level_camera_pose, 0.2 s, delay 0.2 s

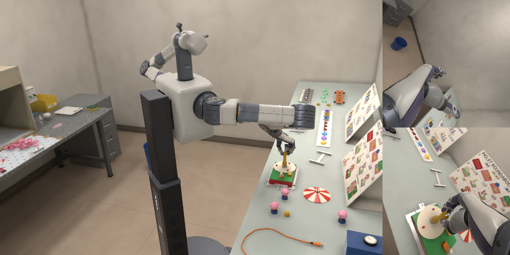R 420 858 1475, 0 100 0, 98 0 19, 14, tips 15 33 123, 24 62 125, 6 63 125, -10 40 61, -21 40 55. L 35 329 1969, 85 -3 53, 48 -36 -80, 96, tips 15 12 123, 21 -106 124, 4 -106 125, -13 -107 122, -28 -104 102. Base. Camera 990, -3 42 91, 100 8 0
R605715619500600500598500519014t500500500i500500500m500500500r500500500l500500500 L509582742585497553548464420096t500500500i500500500m500500500r500500500l500500500 B500500500

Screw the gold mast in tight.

R605715619500600500576500435000t501512496i499492498m500493498r500500497l500501497
